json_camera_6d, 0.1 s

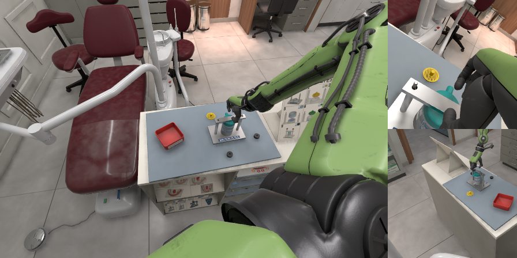R 167 -60 768, -9 61 79, -23 -78 58, 20, tips 17 22 106, 17 71 108, 6 44 74, -10 40 66. Base. Camera 737, 0 -59 -81
{"arm": {"position": [0.167, -0.060, 0.768], "rotation": [-0.970, 0.128, -0.206, -0.226, -0.785, 0.577], "gripper": 0.020, "thumb": [0.017, 0.022, 0.106], "index": [0.017, 0.071, 0.108], "middle": [0.006, 0.044, 0.074], "ring": [-0.010, 0.040, 0.066]}, "base": [0.000, 0.000, 0.000]}

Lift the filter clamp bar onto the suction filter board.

{"arm": {"position": [0.165, -0.052, 0.779], "rotation": [-0.969, 0.127, -0.212, -0.228, -0.790, 0.569], "gripper": 0.020, "thumb": [0.016, 0.022, 0.107], "index": [0.016, 0.071, 0.108], "middle": [0.006, 0.044, 0.074], "ring": [-0.010, 0.040, 0.066]}, "base": [0.000, 0.000, 0.000]}
